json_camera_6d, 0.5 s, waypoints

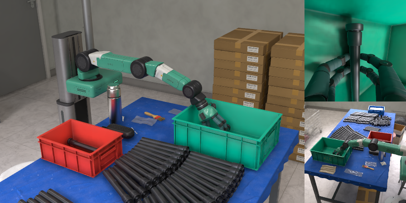R 322 156 1834, 52 85 2, 65 -38 -66, 19, tips 19 -18 145, 18 17 145, -18 17 145, -18 -18 145. Camera 1642, -3 -92 -39
{"arm": {"position": [0.322, 0.156, 1.834], "rotation": [0.554, -0.358, 0.751, 0.649, -0.379, -0.659], "gripper": 0.019, "thumb": [0.019, -0.018, 0.145], "index": [0.018, 0.017, 0.145], "middle": [-0.018, 0.017, 0.145], "ring": [-0.018, -0.018, 0.145]}}

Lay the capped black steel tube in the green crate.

{"arm": {"position": [0.322, 0.156, 1.835], "rotation": [0.554, -0.358, 0.752, 0.649, -0.379, -0.659], "gripper": 0.023, "thumb": [0.019, -0.020, 0.145], "index": [0.018, 0.020, 0.146], "middle": [-0.018, 0.020, 0.146], "ring": [-0.018, -0.021, 0.146]}}
